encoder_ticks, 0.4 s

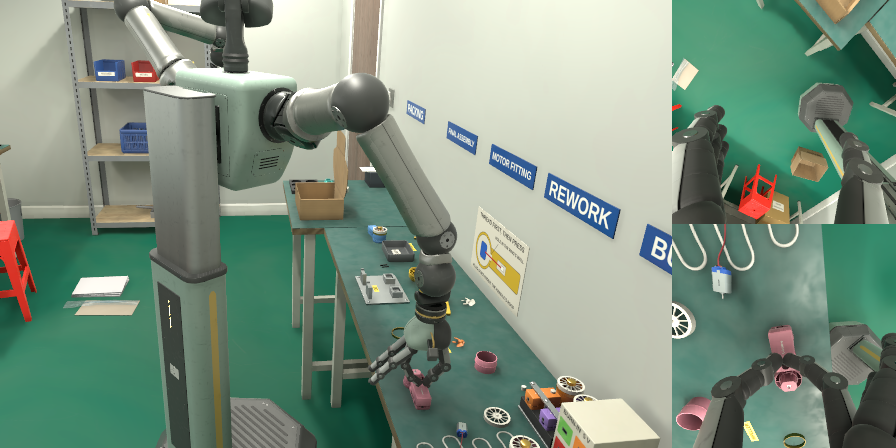R joints 54 124 -117 103 -31 8 -67, 24 -662 54, -1 1 -100, -72 70 1, 0, tips 0 -11 144, 23 102 129, 0 6 145, -23 100 132. L joints 19 135 -16 129 -66 36 -146, 313 463 375, 0 0 -100, 0 -100 0, 126, tips 0 76 145, 23 -74 147, 0 -74 147, -23 -74 147. Torso joints 796. Base. Camera -759 -1164 727, 67 65 -35, 71 -71 4
2657,3455,718,3217,1700,2142,1282,0,0,-11,144,23,102,129,0,6,145,-23,100,132,2259,3579,1865,3521,1299,2459,382,126,0,76,145,23,-74,147,0,-74,147,-23,-74,147,796,0,0,2048

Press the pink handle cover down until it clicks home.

2660,3448,710,3212,1706,2140,1283,4,0,-11,145,23,103,129,0,10,147,-23,102,129,2259,3579,1865,3521,1299,2459,382,126,0,76,145,23,-74,147,0,-74,147,-23,-74,147,796,0,0,2048
